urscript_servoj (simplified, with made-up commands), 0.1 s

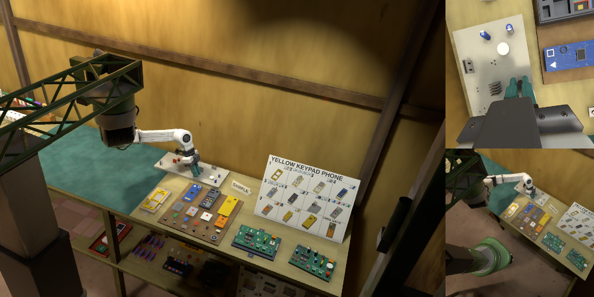R joints -50 54 96 76 -75 -65 62, 808 -74 885, 2 -37 -93, -100 -4 0, 13. Torso joints 590. Base. Camera -507 -770 2084, 76 32 -57, 43 -90 7
servoj([-0.8754, 0.9393, 1.6837, 1.3268, -1.3128, -1.1368, 1.0822])
rq_move(221)
set_torso([0.590])
set_base([0.000, 0.000, 0.0000])

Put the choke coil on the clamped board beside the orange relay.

servoj([-0.8780, 0.9409, 1.6826, 1.3320, -1.3148, -1.1387, 1.0807])
rq_move(231)
set_base([0.000, 0.000, 0.0004])
